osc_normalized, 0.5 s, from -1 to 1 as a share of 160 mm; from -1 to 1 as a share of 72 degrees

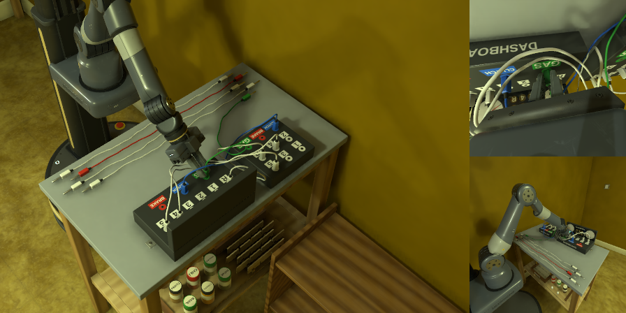R 662 -56 871, 60 16 -78, -26 97 0, 13. Base. Camera 1470 -730 2144, -47 46 -75, 68 73 2

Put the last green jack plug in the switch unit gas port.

[-0.006, -0.003, 0.009, 0.000, 0.000, 0.000, 0.50, 0.000, 0.000, 0.000]
